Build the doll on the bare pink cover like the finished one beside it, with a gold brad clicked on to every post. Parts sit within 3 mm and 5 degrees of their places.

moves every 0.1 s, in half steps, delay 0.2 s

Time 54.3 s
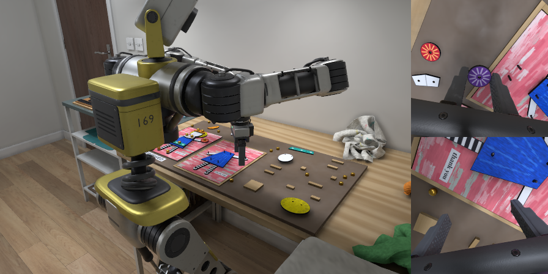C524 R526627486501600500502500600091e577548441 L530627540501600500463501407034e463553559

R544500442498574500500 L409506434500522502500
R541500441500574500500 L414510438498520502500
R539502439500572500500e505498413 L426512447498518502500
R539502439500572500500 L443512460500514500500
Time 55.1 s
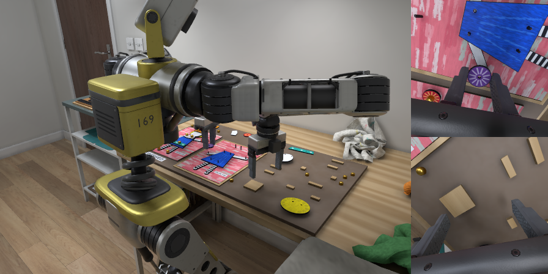C524 R544627461500600500590500544094e582550403 L498630517501600500440501420034e447552564

R532500435500572500500
R532502435500572500500
R530506435500572500500
R528508437498568500500 L500500500
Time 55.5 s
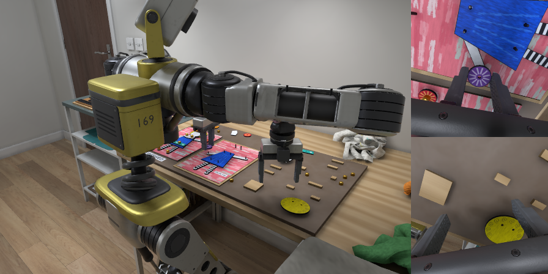C524 R552627447500600500600500491094e576552382 L497630517500600500440500420034e447553564

R524510446498558498500
R518512458500546498500
R509510474500528500500
R505506487500514500500
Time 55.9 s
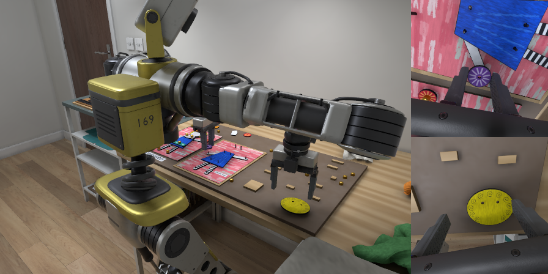C524 R558629434500600500583500444094e566553365 L497630517500600500440500420034e447553564

L500500500500502500500
hold
hold
L502506500
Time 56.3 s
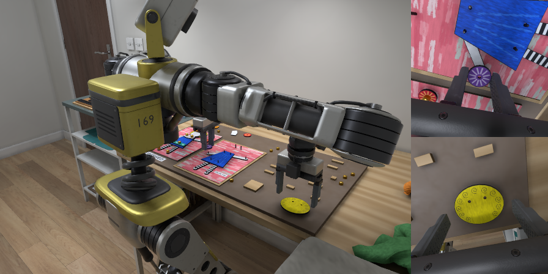C524 R559630430500600500574500433094e562553361 L497630517500600500440500420034e447553564

R500502500 L502510498
R500510502500498500500 L502514498500498500500
R500518502500496500500 L500516500
R500524500 L500516500
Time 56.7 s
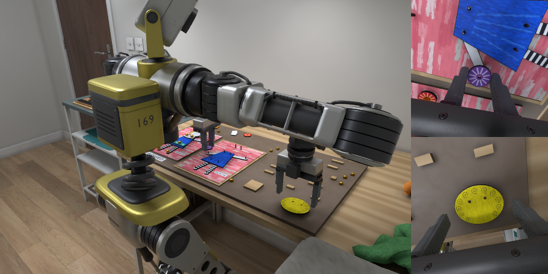C524 R559630430500600500574500433094e562553361 L497631517500600500439500420034e448553564

R500526500500498500500 L500512500
R500520500 L500508500
R500514500 L500506500
hold
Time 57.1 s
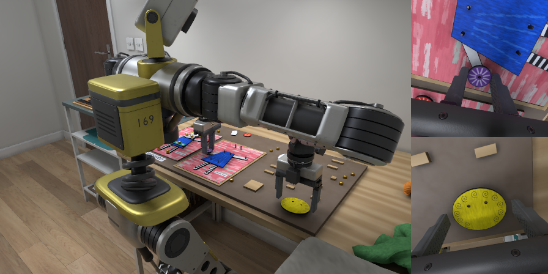C524 R559635430500600500576500435094e564553363 L497634517500600500440500420034e448555564

hold
hold
L500504500
L500506500
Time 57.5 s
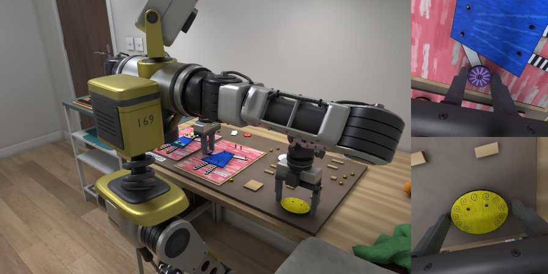C524 R559637430500600500576500435094e565554364 L497635517500600500440500420034e448556564

L500506500
L500506500
hold
R500500500500500500485 L500502500500500500510
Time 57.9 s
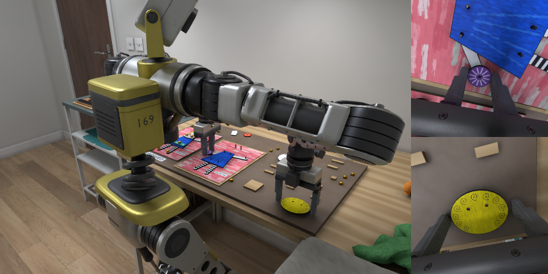C524 R559637430500600500576500435094e565554364 L497636517500600500440500420034e448556564

L500502500500500500507
hold
hold
R500500500500500500495 L500498500
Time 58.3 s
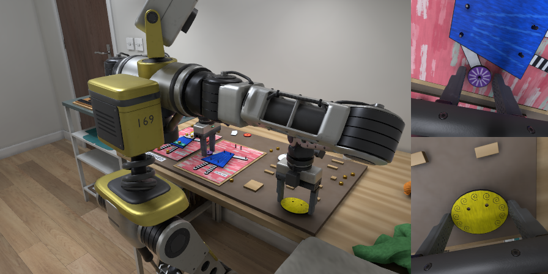C524 R559637430500600500576500435083e565554364 L497636517500600500440500420041e448557564

R500492500 L500490500
R498480502 L500480500
R497470507 L500470500
R495466515 L500466500
R485470540 L497470507500498500500
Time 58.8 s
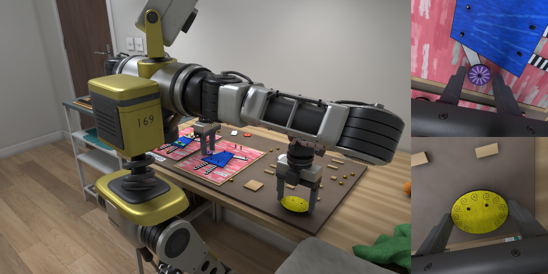C524 R559635430500600500576500435083e564553363 L497634517501600500440500420041e448556564

R477476568e558492574 L496478519500492500496e483480505
R471484589e571490608 L491486547500480500500
R469492598e566490627 L482494573500466500496
R465498601e553494634 L476498595500458500500
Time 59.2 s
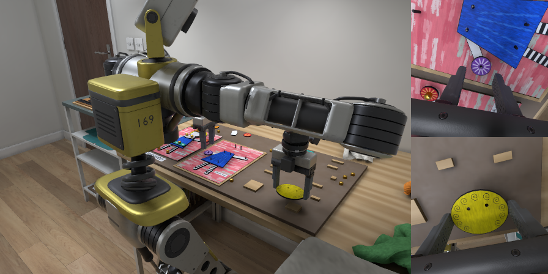C524 R556628439500600500576500435083e570553371 L497628518501600500442501418037e446552565

R464498603 L474498607500452500496
R464500603 L473500611500450502500
R464500603 L472500614500450500496
R464500603 L472500614500450500500e448498494
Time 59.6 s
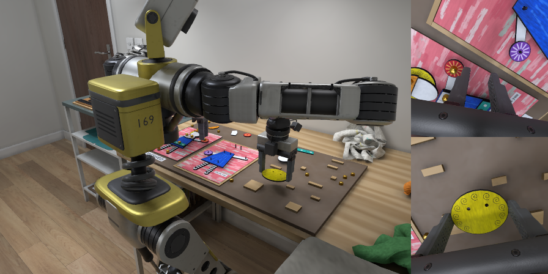C524 R549627460500600499576499435083e582551400 L492627537501600500469500405029e430550566

R464500603 L471500612500450500500e460494494
R463500601 L473500611500450500500
R465500601e472502604 L473502611500450500500
R465498603 L473504609500450502500e492504500
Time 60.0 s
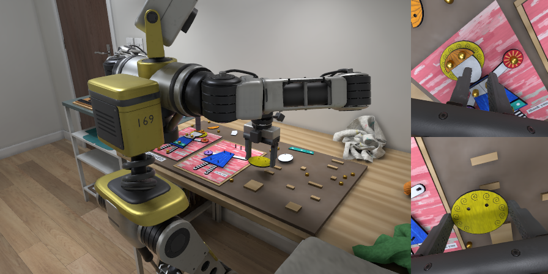C524 R541627482500600499576500435083e581552426 L486627562500600500506500400025e417550565

R465500603 L474508607502452502500e502500502
R465504601 L479510590502460500500
R466510596 L483514569500470500500
R471512581 L490510543500480500500
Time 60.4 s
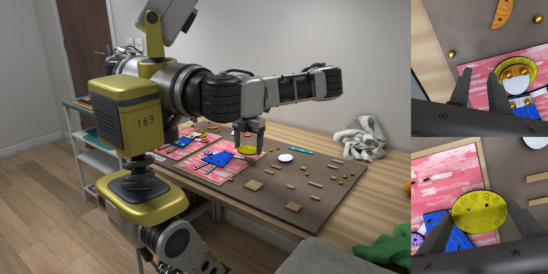C524 R532627507500600499576500435083e571554453 L479628588500600500545500411025e415551565

R478512564 L496506521502490500500
R487510539 L499502506
R496506519 L500500502
hold
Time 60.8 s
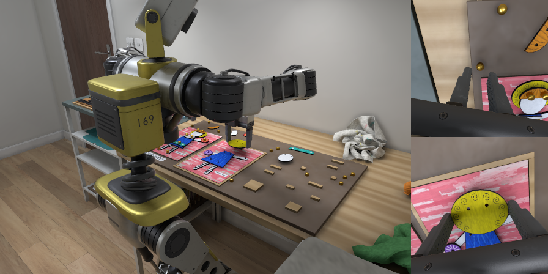C524 R526629522500600499576500435083e563557463 L477630596500600500556499417025e416552565

R500500502
hold
hold
R500504500
R500506500 L500502500
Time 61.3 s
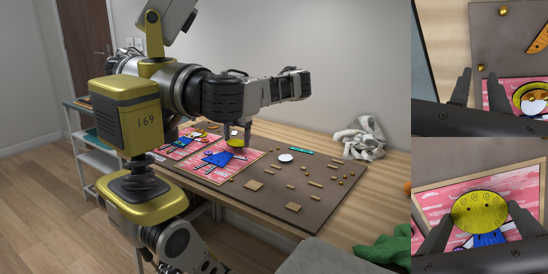C524 R526630525500600500576500435083e561558465 L477630596500600500556500417025e416552565

R500508500 L502512498
R500510500 L501524496
R500510500 L502532498
R500510500 L502534500
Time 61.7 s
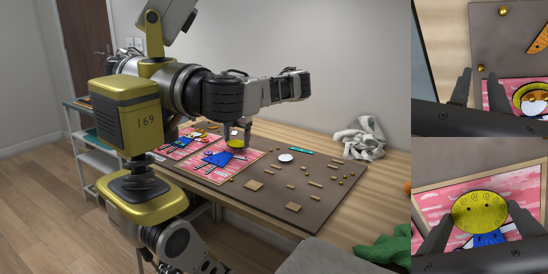C524 R526631525500600500576500435083e561558465 L478631596500600500556500417025e417552565

R500508500 L500530498
R500506500 L500520500
L500510500
hold
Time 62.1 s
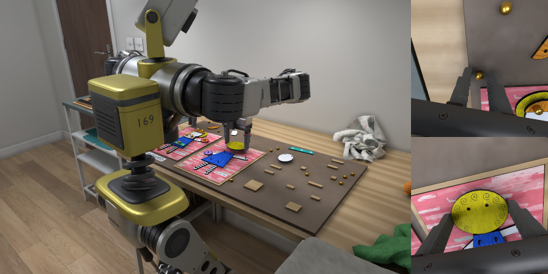C524 R526634525500600500576500435083e561560465 L478638595500600500556500417025e418555565

hold
R500508500
R500516500
R500516500
R500512500
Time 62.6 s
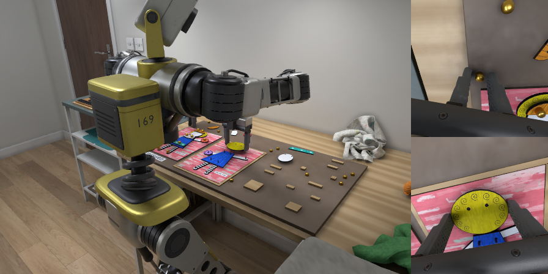C524 R526634525500600500576500435083e561560465 L478639595500600500556500417025e419555565

R500508500
R500506500498500500510 L500504500500502500475
R500502502498500500507
L500504500500500500500
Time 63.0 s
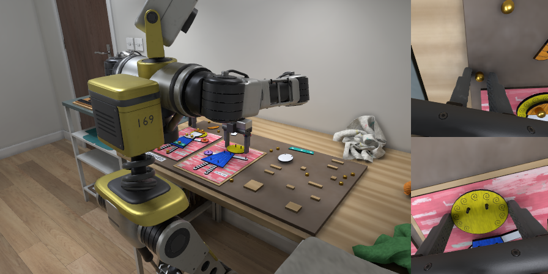C524 R526637524500600500576500435083e560562465 L478639595500600500556500417025e419555565

R500502500500500500500
L500502500
R500492500 L500490500
R500480500 L500476500
